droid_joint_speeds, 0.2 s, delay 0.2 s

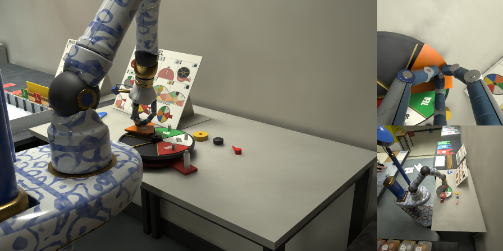R joints 2 36 33 117 -11 22 15, 446 244 90, 6 29 -95, 94 30 15, 7, tips 0 -11 146, 10 6 146, -11 6 146. Torso joints 576. Base. Camera -428 -812 576, 68 64 -35, 68 -73 -2

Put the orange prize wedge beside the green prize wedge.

[0.33, 0.10, 0.24, 0.05, 0.04, -0.06, -0.27, 1.00, 0.000, 0.000, 0.000, 0.000, 0.000, 0.000, 0.000, 0.000, 0.000, 0.000, 0.000, 0.000, 0.00]
